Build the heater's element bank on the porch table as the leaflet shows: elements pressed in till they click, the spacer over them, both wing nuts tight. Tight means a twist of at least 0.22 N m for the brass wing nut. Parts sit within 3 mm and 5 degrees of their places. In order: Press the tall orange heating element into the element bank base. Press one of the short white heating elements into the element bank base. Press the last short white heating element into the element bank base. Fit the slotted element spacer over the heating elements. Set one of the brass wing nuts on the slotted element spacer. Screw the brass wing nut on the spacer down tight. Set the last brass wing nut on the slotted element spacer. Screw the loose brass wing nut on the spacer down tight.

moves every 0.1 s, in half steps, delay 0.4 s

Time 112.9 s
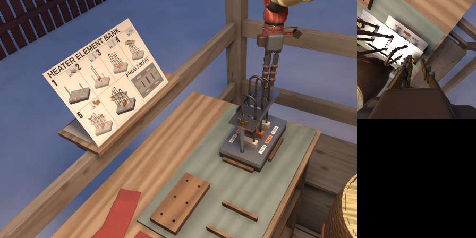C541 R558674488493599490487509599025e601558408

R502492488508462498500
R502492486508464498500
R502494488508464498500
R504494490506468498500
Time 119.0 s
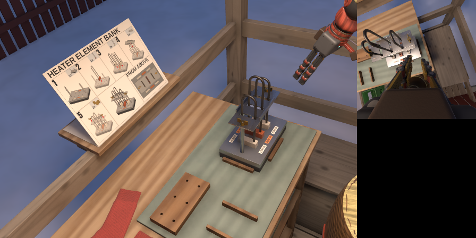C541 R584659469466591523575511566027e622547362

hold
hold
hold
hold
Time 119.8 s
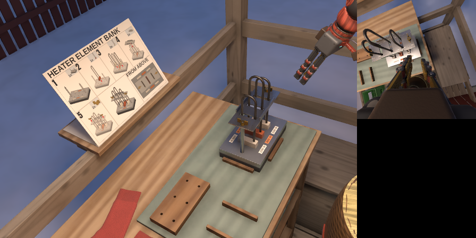C541 R584659469466591523575511565027e622547362

hold
hold
hold
hold
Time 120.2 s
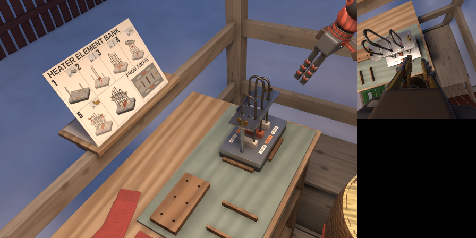C541 R584659469466591523575511565027e622547362

done
